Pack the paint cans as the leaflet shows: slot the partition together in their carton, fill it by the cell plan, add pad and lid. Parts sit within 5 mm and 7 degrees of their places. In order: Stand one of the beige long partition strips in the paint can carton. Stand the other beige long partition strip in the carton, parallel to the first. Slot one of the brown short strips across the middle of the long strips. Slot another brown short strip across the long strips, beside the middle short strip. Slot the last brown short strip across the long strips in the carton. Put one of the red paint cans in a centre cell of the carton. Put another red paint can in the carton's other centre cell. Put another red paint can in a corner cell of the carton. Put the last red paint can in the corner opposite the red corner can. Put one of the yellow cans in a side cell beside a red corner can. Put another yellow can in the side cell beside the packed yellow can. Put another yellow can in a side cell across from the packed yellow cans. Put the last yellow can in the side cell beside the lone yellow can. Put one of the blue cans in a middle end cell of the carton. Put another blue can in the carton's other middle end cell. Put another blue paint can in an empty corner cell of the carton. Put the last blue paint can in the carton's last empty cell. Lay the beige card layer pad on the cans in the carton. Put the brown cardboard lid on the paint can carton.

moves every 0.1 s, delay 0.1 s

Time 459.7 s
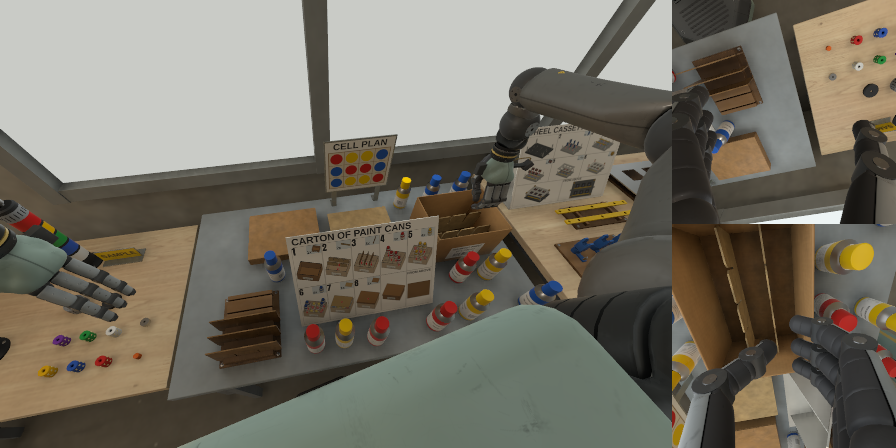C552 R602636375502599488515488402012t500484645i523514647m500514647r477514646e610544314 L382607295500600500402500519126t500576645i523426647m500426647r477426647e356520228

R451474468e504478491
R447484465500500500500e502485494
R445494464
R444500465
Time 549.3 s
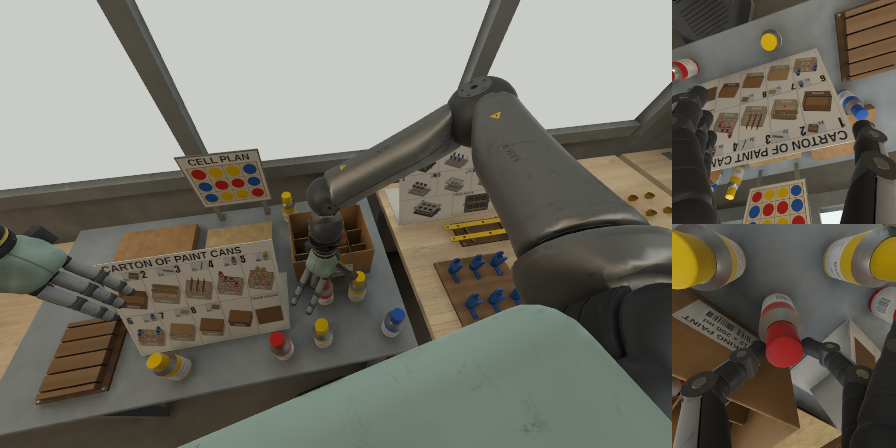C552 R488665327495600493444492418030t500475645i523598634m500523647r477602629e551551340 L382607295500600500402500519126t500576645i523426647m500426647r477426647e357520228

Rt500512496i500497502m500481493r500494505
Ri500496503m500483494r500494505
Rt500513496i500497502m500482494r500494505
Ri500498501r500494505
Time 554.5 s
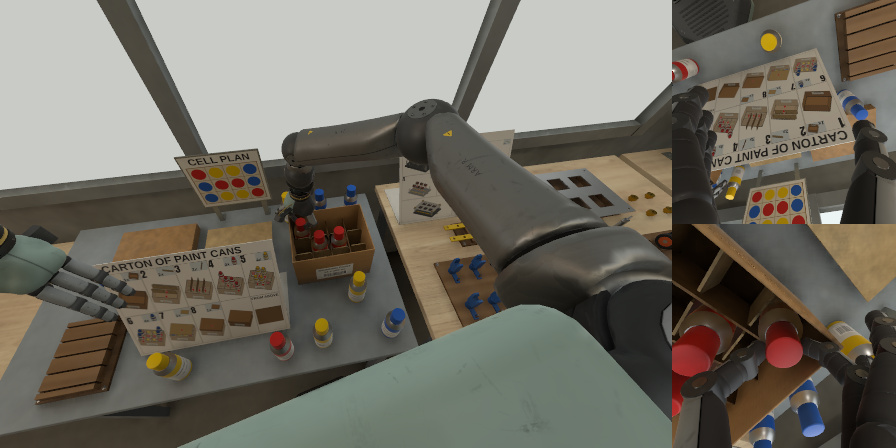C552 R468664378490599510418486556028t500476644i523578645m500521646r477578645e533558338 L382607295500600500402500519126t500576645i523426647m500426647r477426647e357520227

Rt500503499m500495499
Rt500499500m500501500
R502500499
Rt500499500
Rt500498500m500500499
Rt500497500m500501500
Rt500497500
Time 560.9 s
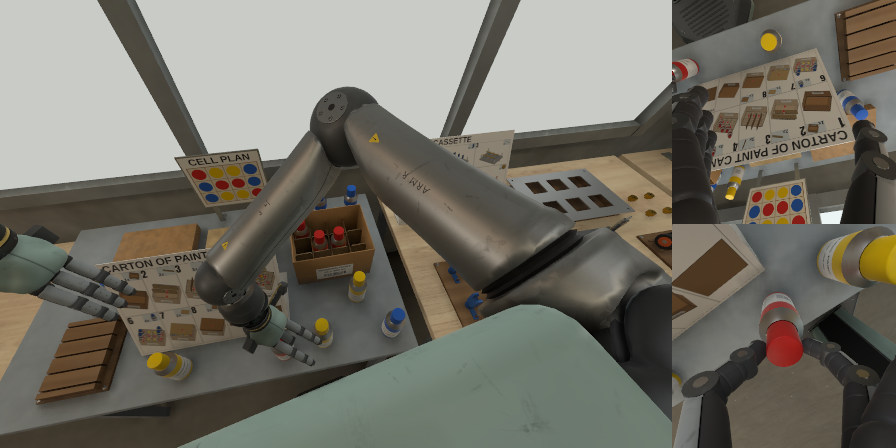C552 R459665289508600497594491467031t500475645i523602629m500523647r477603629e500548325 L382607295500600500402500519126t500576645i523426647m500426647r477426647e357520228

Rt500512496i500494505m500481493r500492507
Rt500513496i500494505m500481494r500494505
Ri500494505r500496503
Ri500493505r500496503
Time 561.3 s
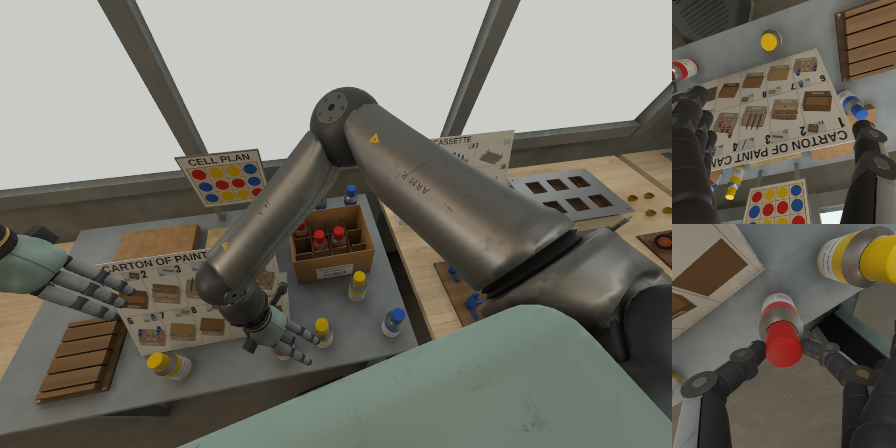C552 R459665289508600497594491467028t500476644i523596635m500521646r477593637e500548325 L382607295500600500402500519126t500576645i523426647m500426647r477426647e357520228

Ri500493504
Ri500494504
R501497500i500493504r500498501
R502485500i500493504
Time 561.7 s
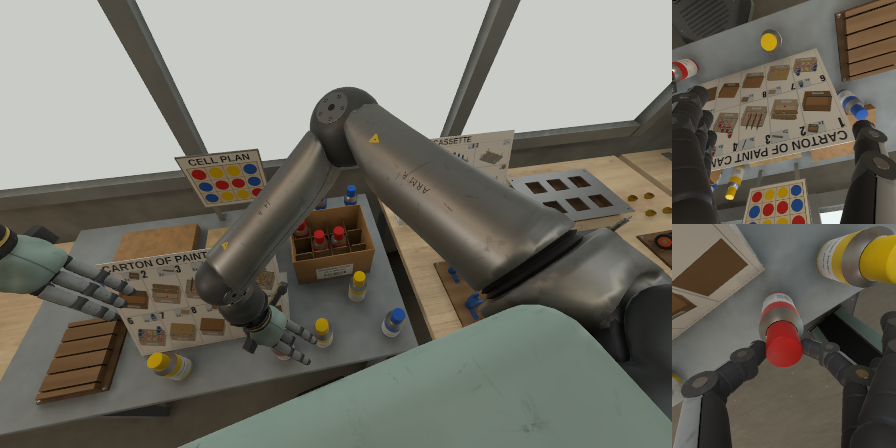C552 R459665289508600497594491467028t500476644i523588640m500522646r477590640e500548325 L382607295500600500402500519126t500576645i523426647m500426647r477426647e357520228

R503470500500501500500
R505455504500502500500i500496502r500498501
R509446510500503500500i500497502r500496502
R516445518500503499500
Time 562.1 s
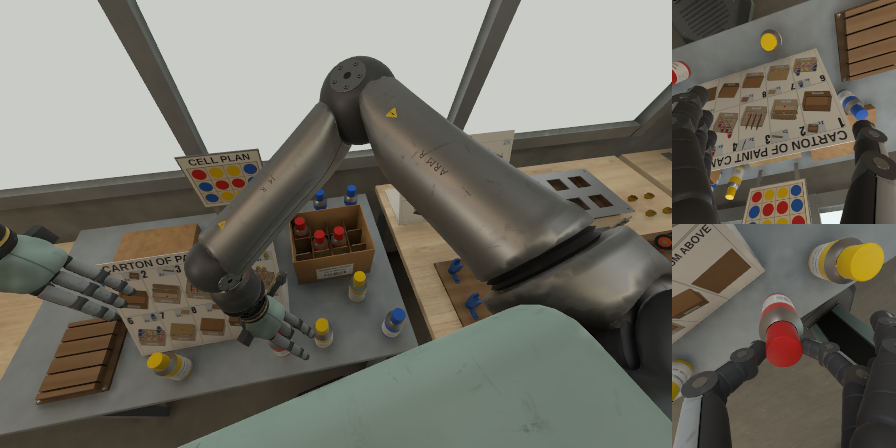C552 R460651291508600497593491465028t500476644i523582644m500522646r477587641e504540327 L383607295500600500402500519126t500576645i523426647m500426647r477426647e357520228

R522449525500504499500i500498501r500496502
R527457532499504499500i500500499r500496502
R532465538499504499500e547473508
R535472543500505499500i500499500r500496502e549478506
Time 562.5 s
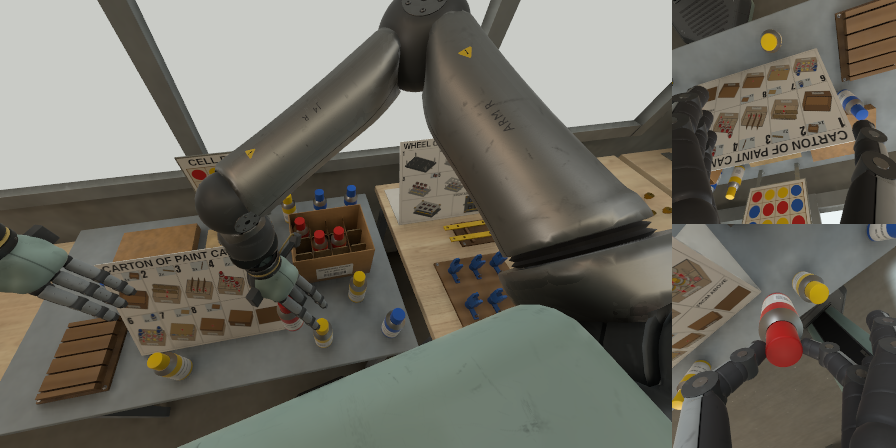C552 R470631302509600496591490460028t500476644i523579645m500522646r477583643e520525331 L382607295500600500402500519126t500576645i523426647m500426647r477426647e357520228

R537478544500505499500e548484504
R538484546499505498500
R538489547500504499500
R539491547500504499500
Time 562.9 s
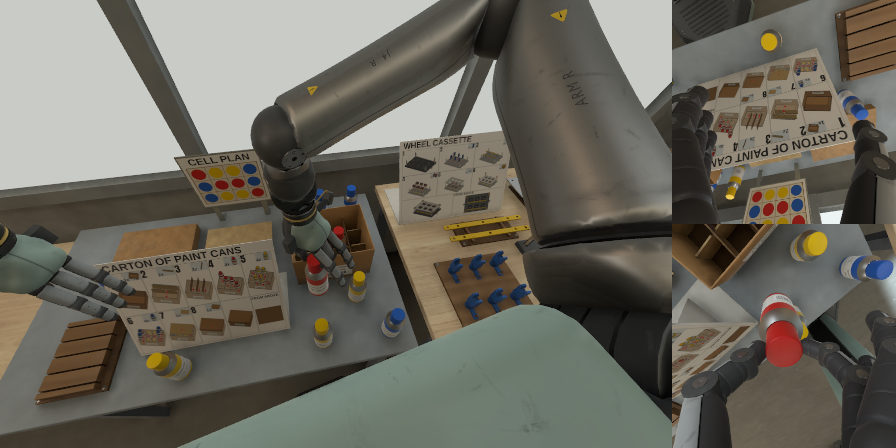C552 R485622322510599494588488453028t500476644i523579645m500522646r477580645e542517333 L382607295500600500402500519126t500576645i523426647m500426647r477426647e357520228

R540491547500505499500
R539492547500505499500e531497497
R539493547500504499500e525497496
R537495544500503499500e520498496
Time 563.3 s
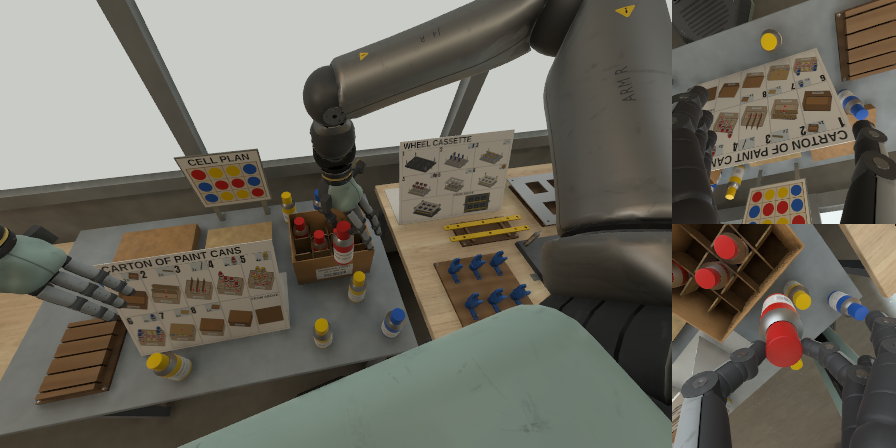C552 R502619342510599493584487447028t500476644i523578645m500522646r477580645e559516332 L382607295500600500402500519126t500576645i523426647m500426647r477426647e356520228

R534499541501503499500
R523507528
R513514514500501499500
R505511505500501500500
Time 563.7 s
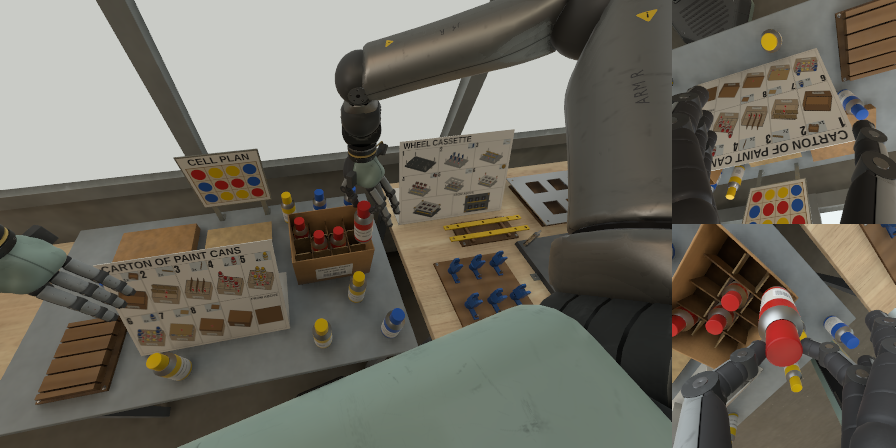C552 R515621357511599492582486445028t500476644i523578645m500522646r477580645e566516331 L382607295500600500402500519126t500576645i523426647m500426647r477426647e356520227

R501503501
hold
hold
hold
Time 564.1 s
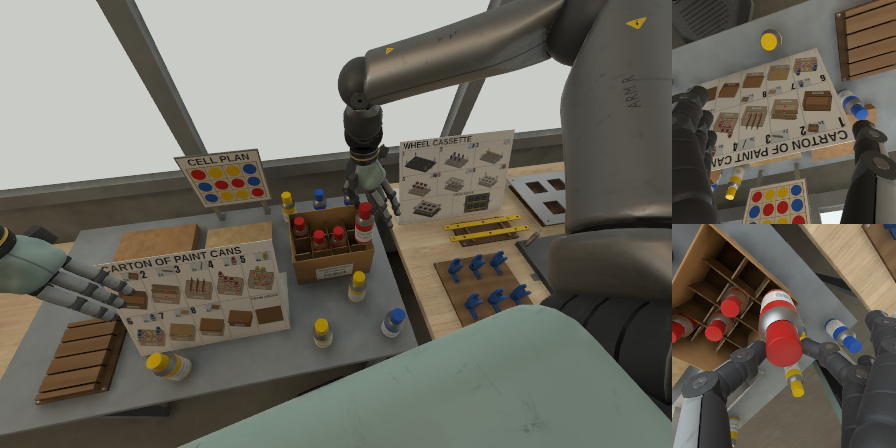C552 R515623358511599492582486444028t500476644i523578645m500522646r477580645e567518332 L382607295500600500402500519126t500576645i523426647m500426647r477426647e357520227

hold
R501499498
hold
hold
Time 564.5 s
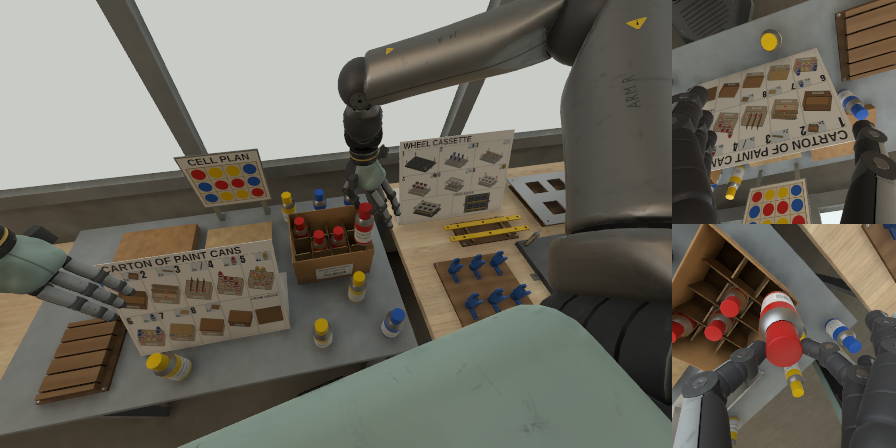C552 R515623358511599492582486444028t500476644i523578645m500522646r477580645e567518332 L382607295500600500402500519126t500576645i523426647m500426647r477426647e357520227

hold
R500509499
R499522500
R499532500
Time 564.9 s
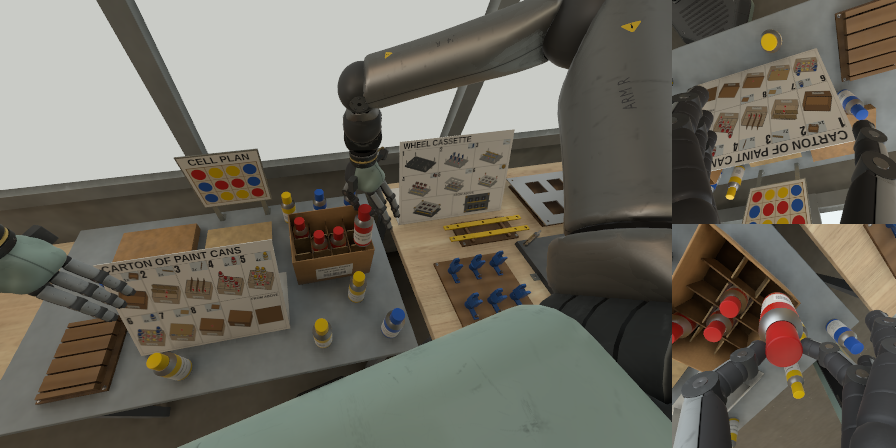C552 R515626358511599492582486444028t500476644i523578645m500522646r477580645e566519332 L382607295500600500402500519126t500576645i523426647m500426647r477426647e356520228

R500537500e493531511
R501540499e495532510
R501539498501500500500e493529508
R501539498e495532507
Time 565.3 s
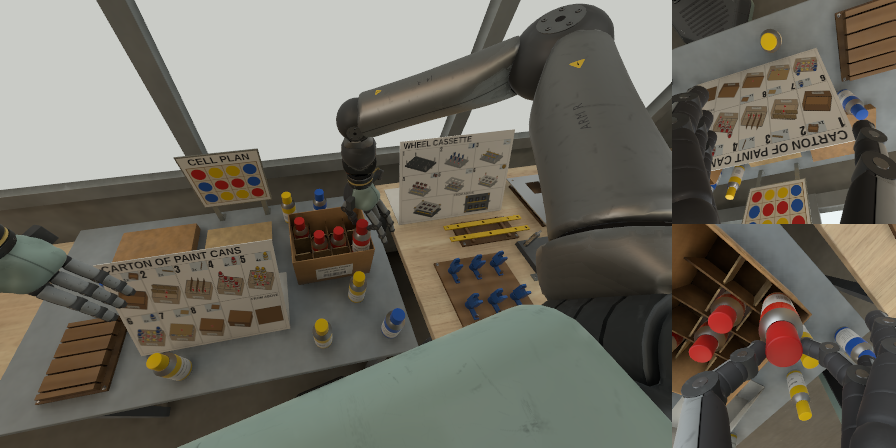C552 R515643358511599492582486444028t500476644i523578645m500522646r477580645e564530336 L382607295500600500402500519126t500576645i523426647m500426647r477426647e357520227

R501539497501500499500e495533506
R501534498
R500527499
R500519499
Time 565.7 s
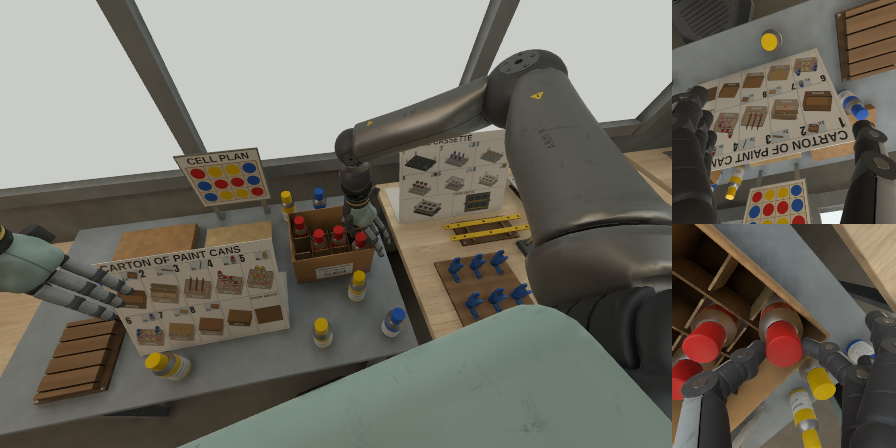C552 R515658357513599493582485444028t500476644i523578645m500522646r477580645e562542339 L382606295500600500402500519126t500576645i523426647m500426647r477426647e357520227

R501512498
R501505499
hold
R501499499
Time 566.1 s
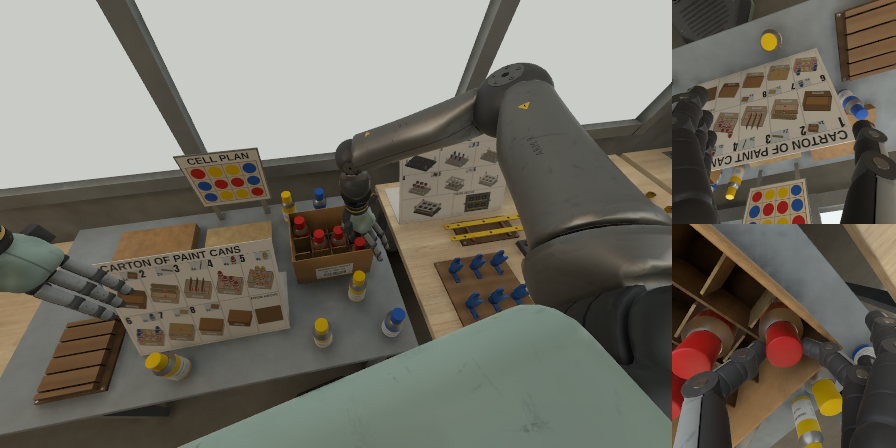C552 R515663357513599493582486444028t500476644i523578645m500522646r477580645e560546339 L382606295500600500402500519126t500576645i523426647m500426647r477426647e357520227

hold
Rt500509497i500499500m500486495r500499500
Rt500503499i500499500m500495499
Rt500499500i500501500m500501500r500501500
Ri500501500r500501500
Rt500499500
Rt500499500m500500499
Rt500497500m500501500
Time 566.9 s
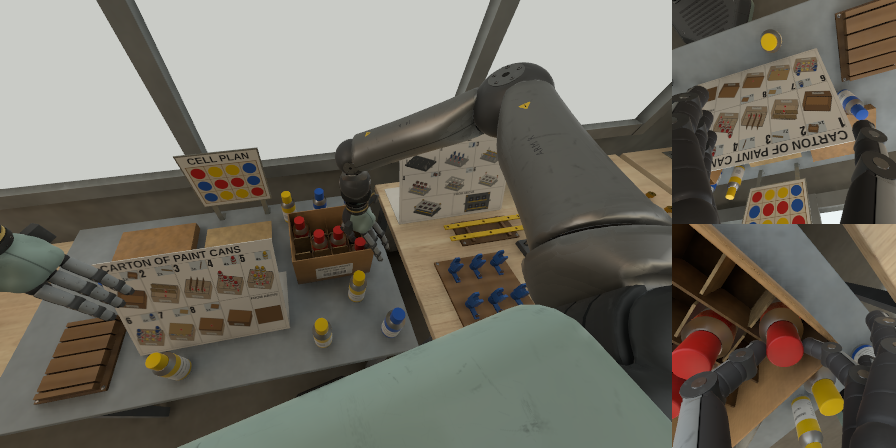C552 R515663357513599493582486444032t500475644i523579645m500524646r477580645e560546339 L382606295500600500402500519126t500576645i523426647m500426647r477426647e357520227

Rm500502500
hold
Rt500499500
Rt500501500
Rt500501500m500499500
hold
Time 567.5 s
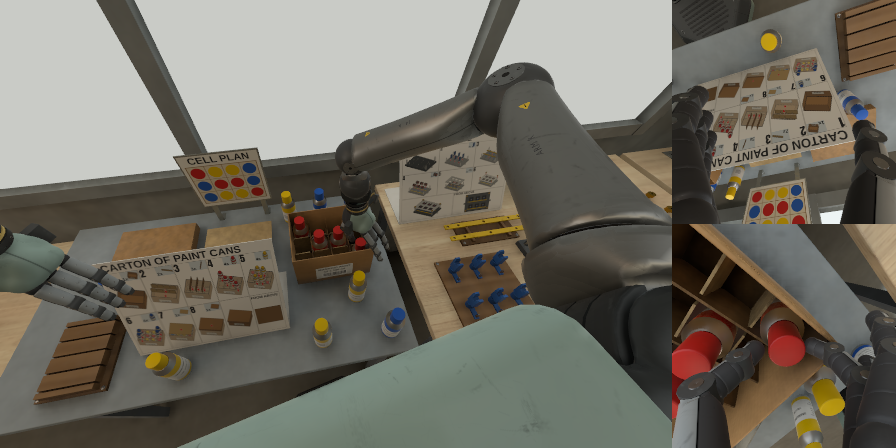C552 R515663357513599493582486444036t500473645i523579645m500526647r477580645e560546339 L382606295500600500402500519126t500576645i523426647m500426647r477426647e357520227

R501497499t500499500m500501500
R501485499t500495500i500511494m500505500r500510494
R500472498i500514492r500513492
R496468489500496501500i500514492r500514492
R491472478500490501500t500497500i500513491r500513491
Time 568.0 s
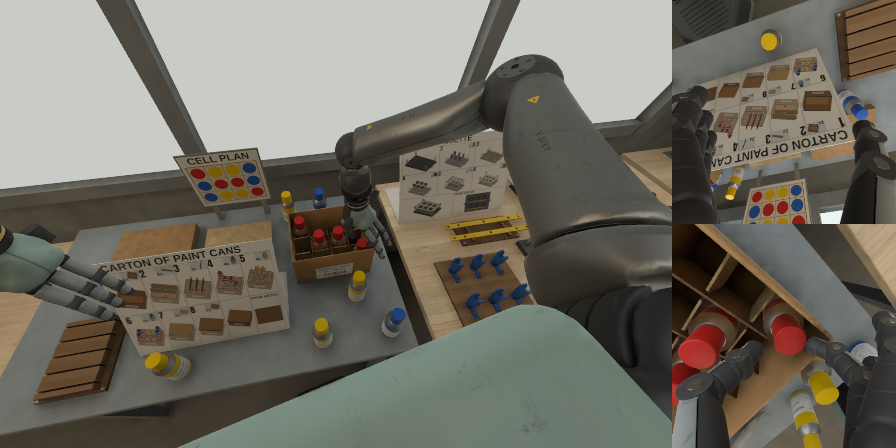C552 R515657357512599493582486444042t500470645i523586641m500529647r477586641e562543338 L382606295500600500402500519126t500576645i523426647m500426647r477426647e357520227

R484483462501484501500i500511492r500511492
R477493448501480501500i500508493
R475499441500477501500i500505496r500505496e475497503
R474501440499474501500e467498503
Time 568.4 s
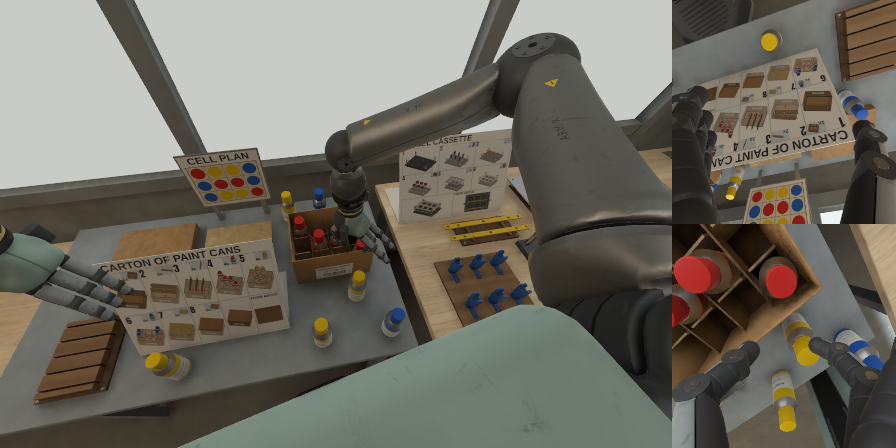C552 R508649342512599497592488463046t500468645i523600632m500531647r477601631e560537338 L382606295500600500402500519126t500576645i523426647m500426647r477426647e356520227

R474502440499473502500e461501501
R474502440499474502500
R475500440499476502500
R477500444499479501500
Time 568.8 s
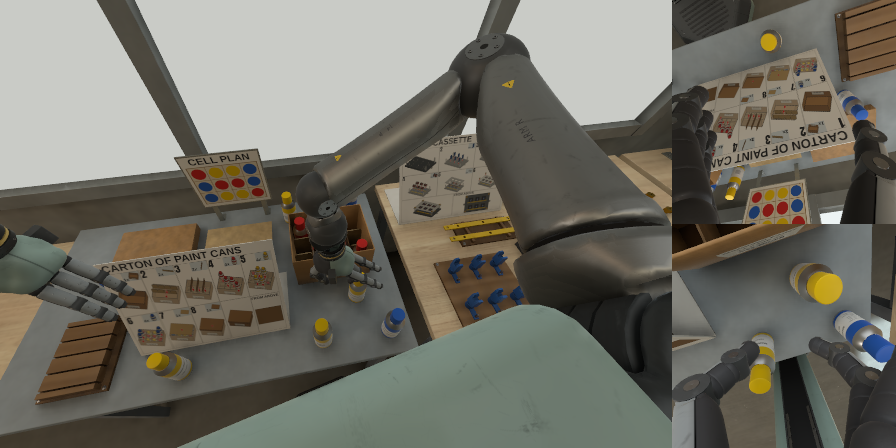C552 R496651317510599501599490501046t500468645i523602629m500531647r477602629e545538339 L382607295500600499402500519126t500576645i523426647m500426647r477426647e357520228

R482501454500485501500
R486501467500490501500
R494500483
R499500494
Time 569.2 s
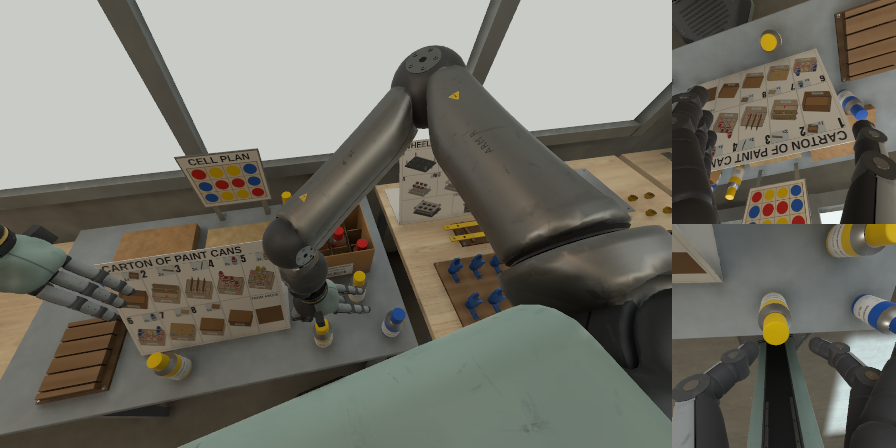C552 R487651298509600503596491525046t500468645i523602629m500531647r477602629e527541337 L382607295500600500402500519126t500576645i523426647m500426647r477426647e357520228

hold
hold
hold
hold
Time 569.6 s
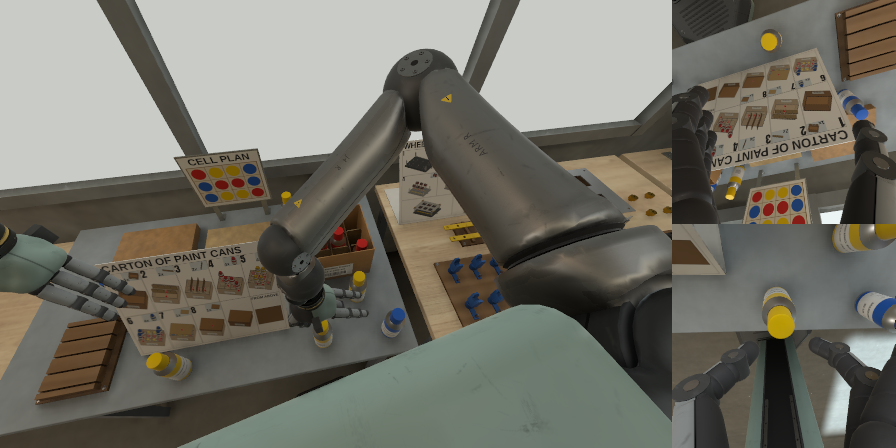C552 R486652296509600503596491526046t500468645i523602629m500531647r477602629e525541336 L382606295500600500402500519126t500576645i523426647m500426647r477426647e357520228

R501508499t500501500m500498499
R502518499t500504499i500499501m500492498r500499501
R502523500t500501500i500500499m500498500r500500499
R502523500t500504499i500499501m500493499r500499501
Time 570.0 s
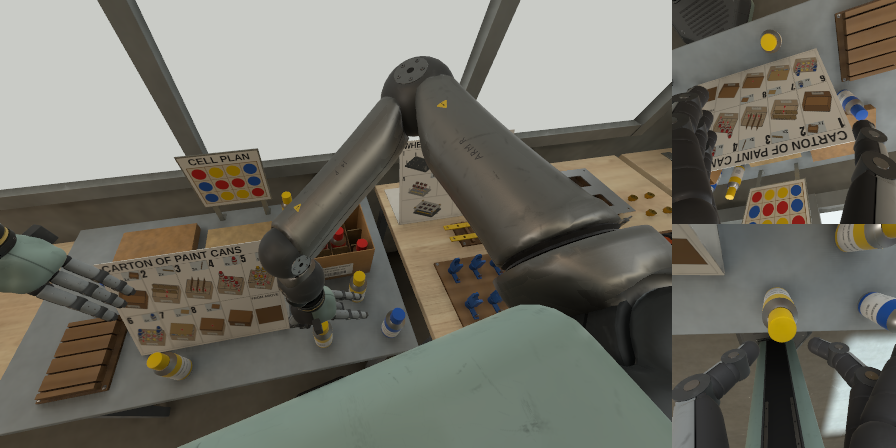C552 R486655296509600503596491525043t500468644i523602630m500529646r477602629e524544337 L382607295500600500402500519126t500576645i523426647m500426647r477426647e357520228

R501520499t500499501i500501499m500503501r500500499
R501516499i500503497r500503497
R501509499i500503498r500503497
hold
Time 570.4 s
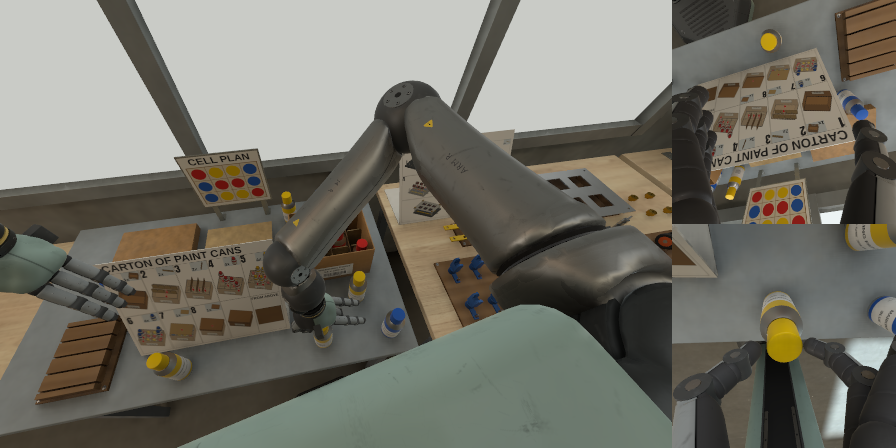C552 R486664296509600502596491526041t500469645i523601631m500527646r477600632e523551336 L382607295500600500402500519126t500576645i523426647m500426647r477426647e357520228

R502500499
Rt500502500m500498500r500502498
Rt500506500m500495500
Rt500509500m500491500
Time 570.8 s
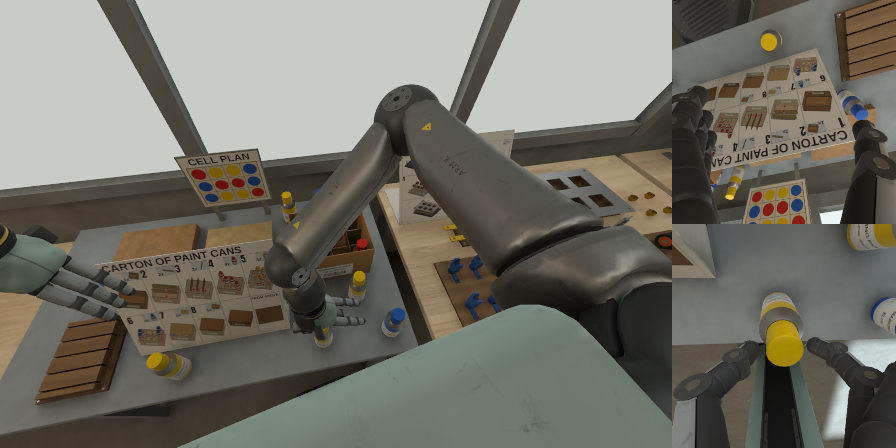C552 R486665296509600503596491526043t500468645i523602629m500529646r477600631e523552336 L382607295500600500402500519126t500576645i523426647m500426647r477426647e357520228

Rt500511500m500489500
Rt500503499i500499501m500496499
Rt500505498i500496504m500491497r500501499
Rt500509496i500494505m500483493r500498502
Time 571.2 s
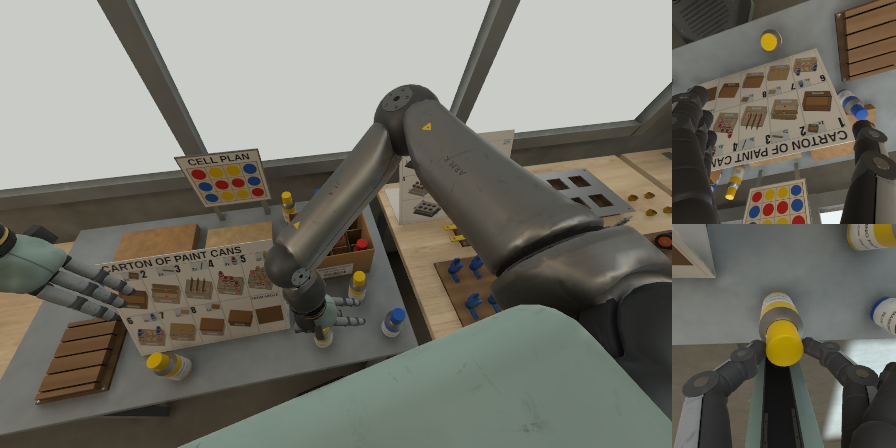C552 R486665296509600503596491526030t500476645i523603629m500523647r477599632e523552336 L382607295500600500402500519126t500576645i523426647m500426647r477426647e357520228

Rt500512496i500494505m500481493r500495504
Rt500513496i500494505m500481493r500494505
Ri500494505r500494505
Ri500493505m500482494r500495504
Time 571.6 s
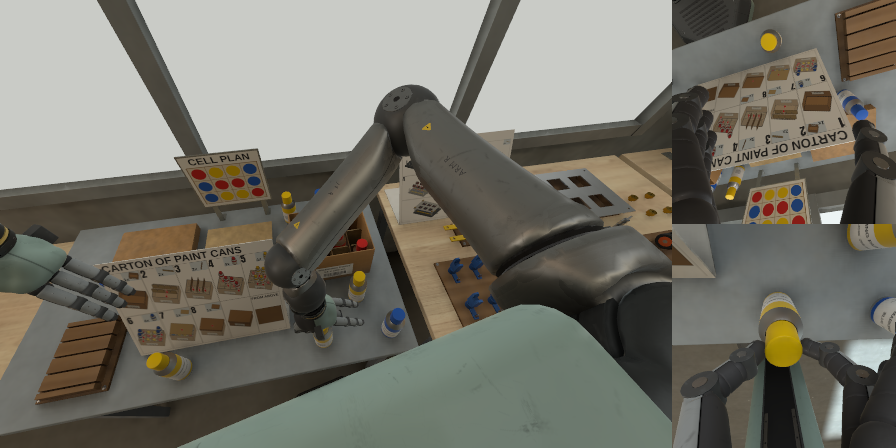C552 R486665296509600503596491526028t500476645i523597634m500521646r477595636e523552336 L382607295500600500402500519126t500576645i523426647m500426647r477426647e357520228

hold
hold
R501485500500499500500i500495503r500499501
R501469500i500494503e504472501
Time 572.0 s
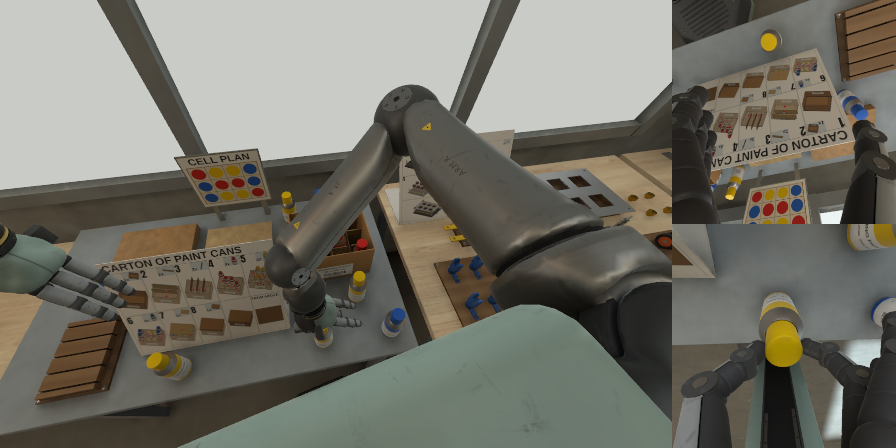C552 R486665296509600503596491526028t500476645i523589639m500521646r477590640e523552336 L382607295500600500402500519126t500576645i523426647m500426647r477426647e357520228

R501454503500497501500
R501444507500496500500i500495502
R500441514501495500500i500495502
R499443521501495500500i500495502
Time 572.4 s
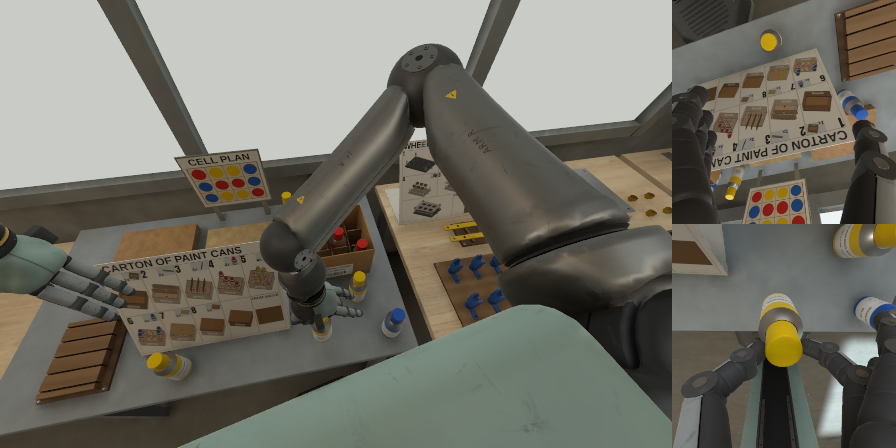C552 R486648298508600503595491529028t500476645i523583643m500521646r477588641e527537336 L382607295500600500402500519126t500576645i523426647m500426647r477426647e357520228

R499448531500494500500
R499455539500494499500e527460490
R497465547501494499500e520462488
R496472554501494500500e516475491
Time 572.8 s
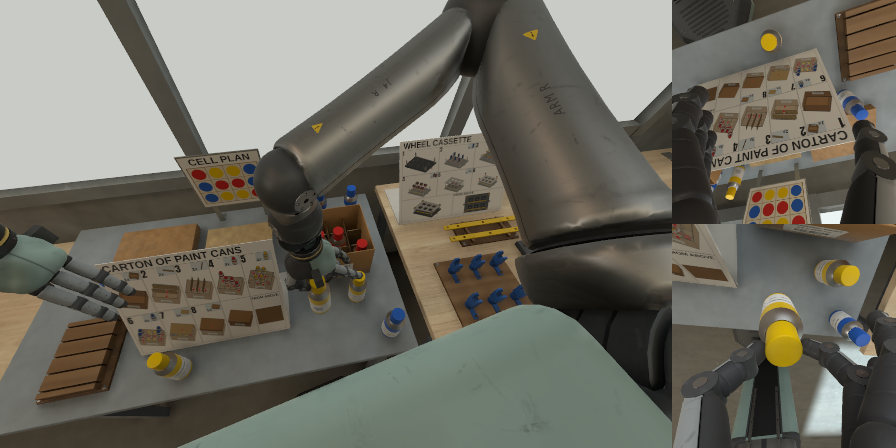C552 R485625311508600504592491537028t500476645i523579644m500521646r477588641e539519334 L382607295500600500402500519126t500576645i523426647m500426647r477426647e357520228

R496483557501494500500e512490497
R496490560501494500500e506498499
R497496560501494500500e499502500
R496497561501494501500e496507503
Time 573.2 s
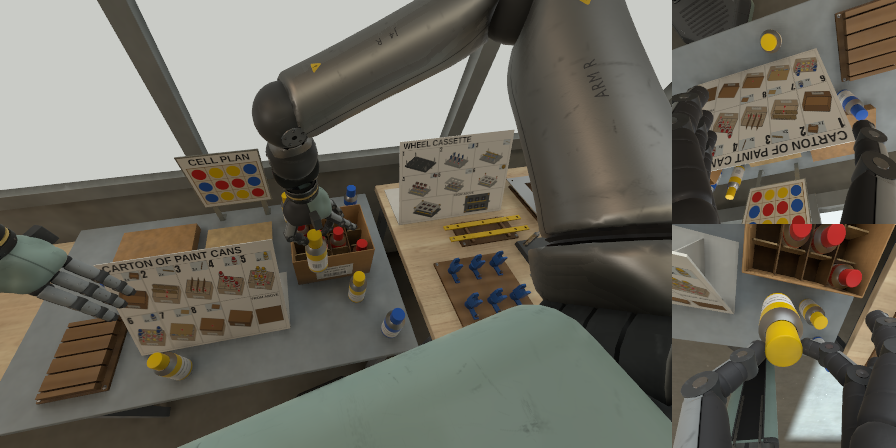C552 R483617335508600506589490545028t500476645i523579644m500521646r477588641e544512331 L382607295500600500402500519126t500576645i523426647m500426647r477426647e357520228

R496498560501494501500e491511505
R497500559501494500500e485511504
R497502558502495500500e479511502
R497505552502496500500e477513502
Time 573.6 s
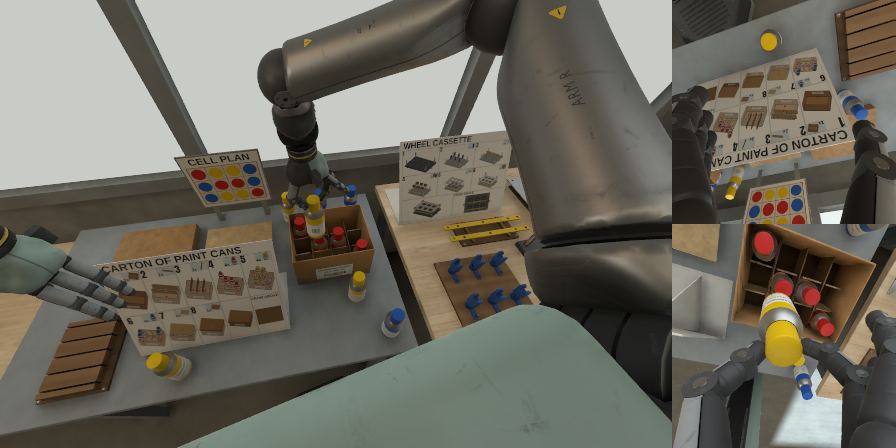C552 R482617362507600506584491553028t500476645i523579644m500521646r477588641e541516332 L382607295500600500402500519126t500576645i523426647m500426647r477426647e357520228

R498512537501497500500e480516503
R499517519501498500500e487515503
R501512506
R502503500
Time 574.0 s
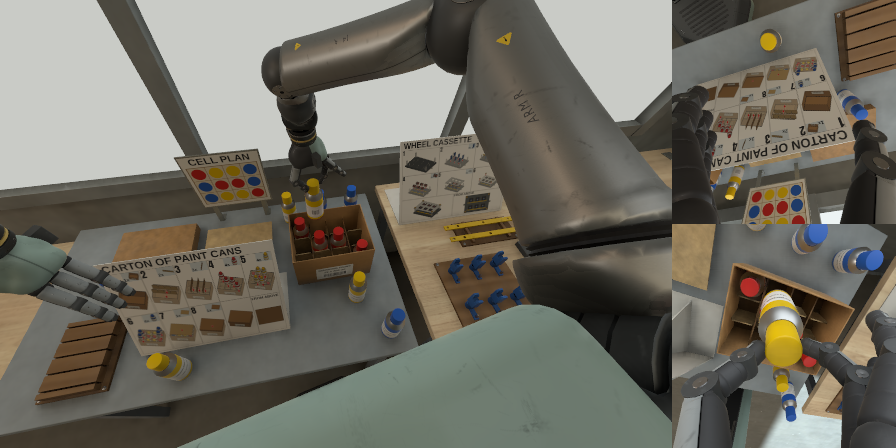C552 R481622379507599508582490557028t500476645i523579644m500521646r477588641e534522333 L382607295500600500402500519126t500576645i523426647m500426647r477426647e357520227

hold
hold
R502510500
R502522501e498520506
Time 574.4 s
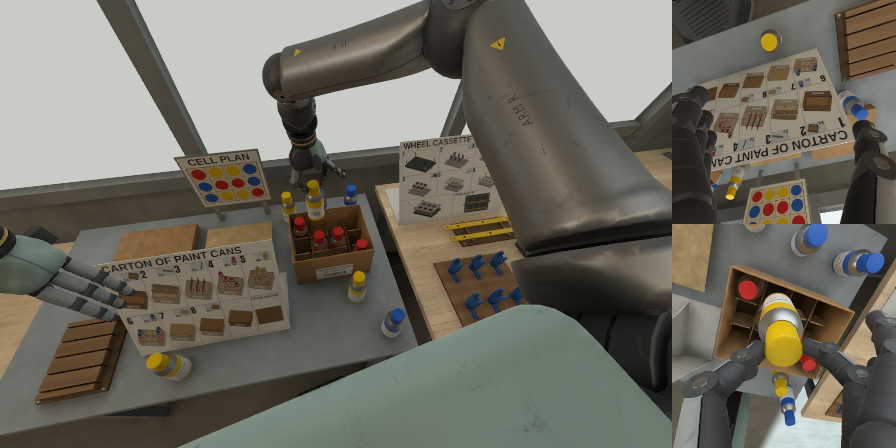C552 R481623379507599508582489557028t500476645i523579644m500521646r477588641e533522334 L382607295500600500402500519126t500576645i523426647m500426647r477426647e357520227

R502532501e498529508
R502537500
R502540499
R501540498
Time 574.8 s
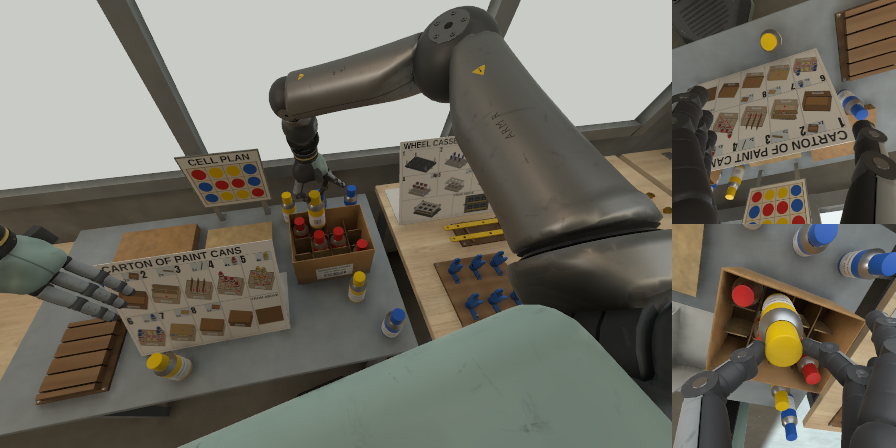C552 R481636380507599508582489557028t500476645i523579644m500521646r477588641e533532336 L382607295500600500402500519126t500576645i523426647m500426647r477426647e357520227

R501540499501500501500
R501538499e497535503
R502534499
R503529499
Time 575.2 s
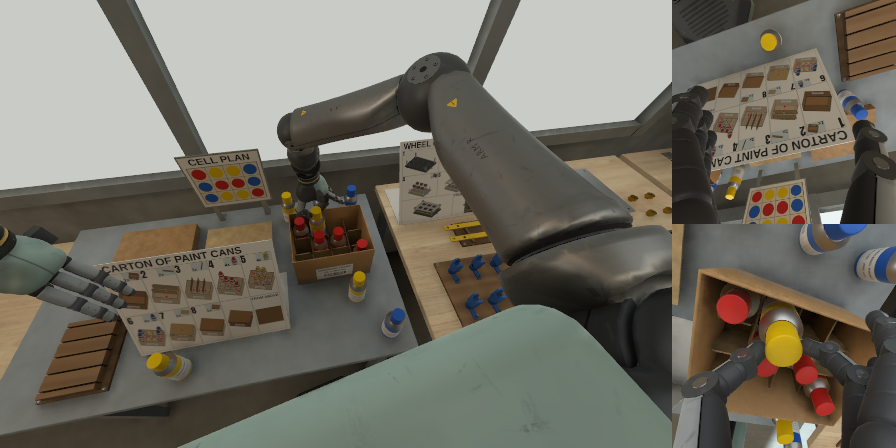C552 R481654380507599509582490557028t500476645i523579644m500521646r477588641e531545338 L382607295500600500402500519126t500576645i523426647m500426647r477426647e357520227

R501519499
R501512498
R501504499
hold
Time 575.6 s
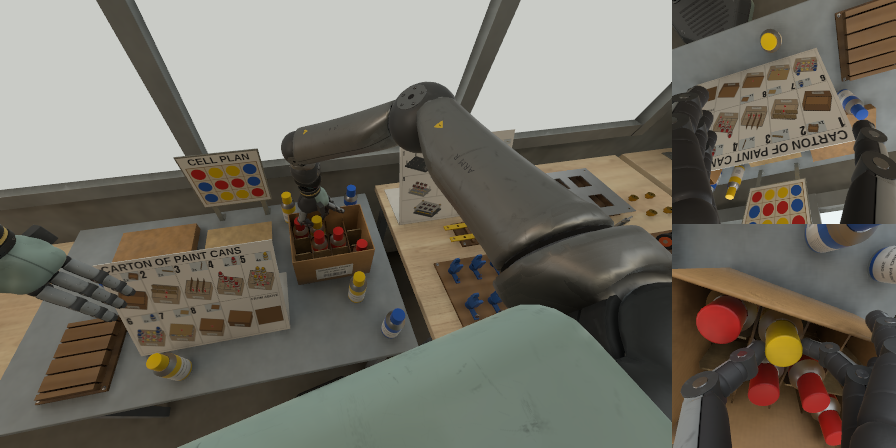C552 R481664380507599509582490557028t500476645i523579644m500521646r477588641e529552338 L382607295500600500402500519126t500576645i523426647m500426647r477426647e357520227

hold
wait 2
R501500499t500509497m500486495r500501500
Rt500503499m500495499
Rt500499500m500501500
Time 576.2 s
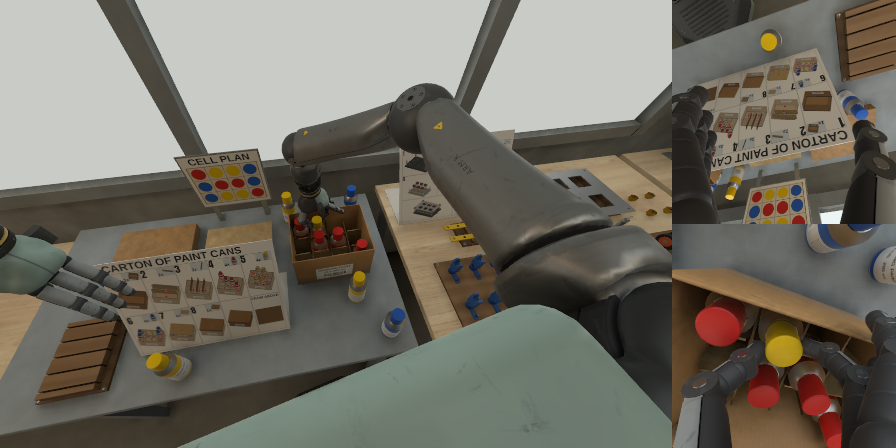C552 R481664380507599509582490557028t500476645i523579644m500521646r477588641e529552338 L382607295500600500402500519126t500576645i523426647m500426647r477426647e357520227

hold
Rt500499500r500499501
Rt500499500m500500499r500498502
R502499499t500497500m500501500r500499501
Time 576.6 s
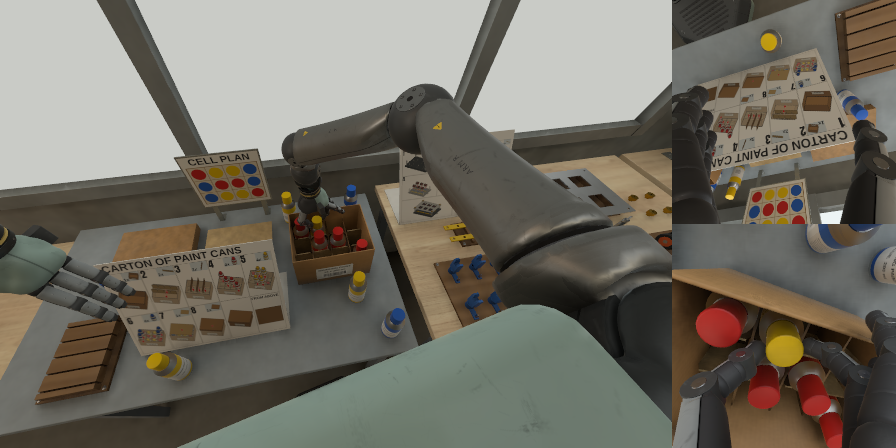C552 R481664380507599509582490557032t500475645i523579644m500524646r477588640e529552338 L382607295500600500402500519126t500576645i523426647m500426647r477426647e357520227

Rm500502500
Rr500501499
Rt500499500
Rt500501500
